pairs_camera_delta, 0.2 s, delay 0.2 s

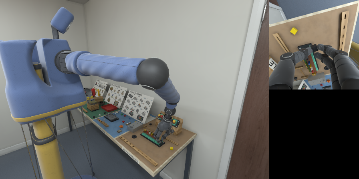R 200 381 979, -17 90 39, -90 2 -43, 10, tips 0 -17 176, 15 18 178, -15 13 176. Base. Camera 720, -1 -96 -26

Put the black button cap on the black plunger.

position x=-12 y=-24 z=+77 rotation rx=-0.3 ry=+2.9 rz=+1.0 grip=-10 thumb thumb_x=+0 thumb_y=+5 thumb_z=-2 index index_x=+0 index_y=-6 index_z=-2 middle middle_x=+0 middle_y=+0 middle_z=+0 | base forward=+0 left=+0 turn_left=-0.1
